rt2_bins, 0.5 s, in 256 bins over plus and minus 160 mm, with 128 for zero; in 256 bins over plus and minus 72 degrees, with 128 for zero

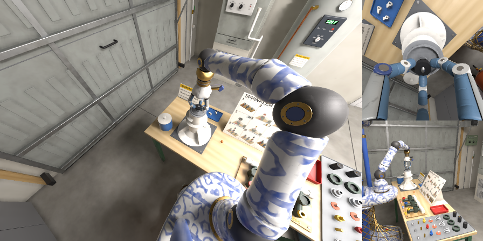R 415 345 997, 0 1 -100, -99 -12 0, 32, tips 0 -24 146, 21 12 146, -21 13 147. Base. Camera 0 190 1484, 48 31 -82, 54 -84 0

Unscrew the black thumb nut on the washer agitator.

0 128 128 128 128 128 30 176 128 124 129 131 130 129 125 130 128 128 128 128
